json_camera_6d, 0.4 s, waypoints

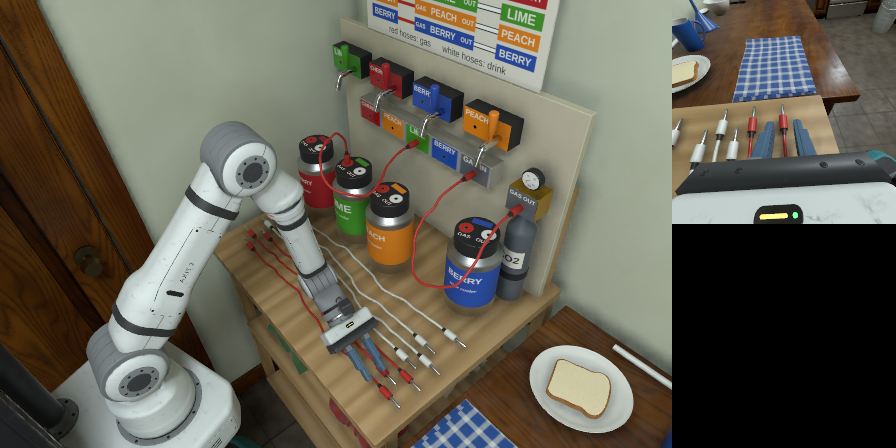R 78 305 1014, 53 84 -12, -80 45 -39, 26. Base. Camera 966, -9 -73 -67
{"arm": {"position": [0.078, 0.305, 1.014], "rotation": [0.274, -0.300, -0.914, -0.804, 0.450, -0.389], "gripper": 0.026}, "base": [0.000, 0.000, 0.000]}

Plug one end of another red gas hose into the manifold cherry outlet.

{"arm": {"position": [0.098, 0.343, 1.017], "rotation": [0.272, -0.305, -0.913, -0.800, 0.456, -0.391], "gripper": 0.026}, "base": [0.000, 0.000, 0.000]}
